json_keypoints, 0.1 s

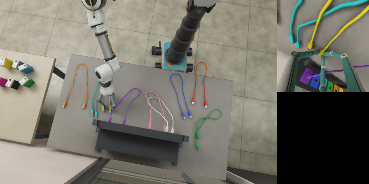R 583 -519 13, 58 6 -81, -14 99 -2, 7, tips 0 -19 198, 5 3 198, -5 3 198. Base. Camera 713 -332 1218, -20 -1 -98, -3 100 0
{"arm": {"points": [512.7, -527.1, 110.5, 584.6, -533.0, 13.7, 580.8, -506.0, 13.1], "thumb": [0.0, -18.9, 197.8], "index": [4.6, 3.1, 198.4], "middle": [-4.7, 3.1, 198.1]}, "base": [0.0, 0.0, 0.000]}

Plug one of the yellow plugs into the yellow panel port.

{"arm": {"points": [486.4, -531.6, 116.9, 558.1, -536.8, 20.0, 554.6, -511.3, 19.5], "thumb": [0.0, -0.4, 191.9], "index": [-6.3, -14.0, 190.4], "middle": [8.1, -8.9, 191.5]}, "base": [0.0, -0.1, 0.000]}
